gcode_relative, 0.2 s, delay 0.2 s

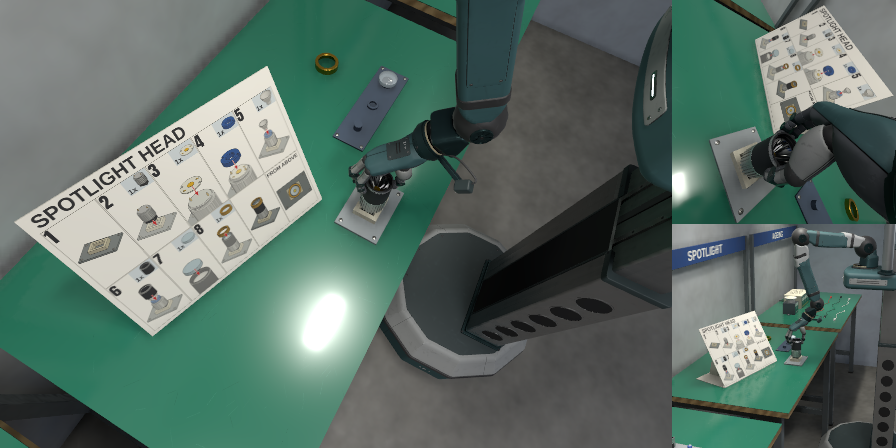R 391 147 109, 3 -6 -100, 89 45 0, 46, tips 13 13 124, 25 74 126, 6 75 125. Camera 345 534 757, 11 -39 -92, -89 -45 8

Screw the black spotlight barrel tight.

G91 G1 X0.5 Y0.2 Z0.1 A0.6 B0.0 C-0.7 S31.4
M100 (thumb) 2.5 -0.6 -0.1
